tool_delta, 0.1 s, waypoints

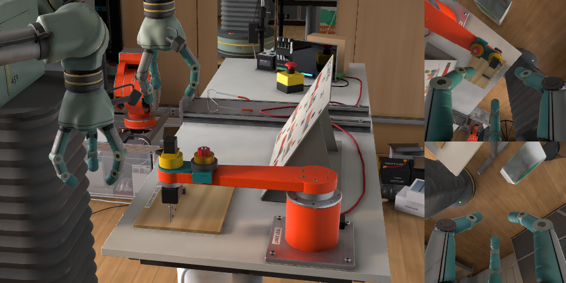R -205 451 969, 0 100 0, 11 0 -99, 54, tips 0 -35 147, 30 17 146, -31 17 146. L -98 385 1221, 2 100 3, -58 4 -81, 79, tips 0 48 146, 42 -24 147, -41 -24 147. Base. Camera 723, 0 38 93, 100 1 0

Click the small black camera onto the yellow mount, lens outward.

done
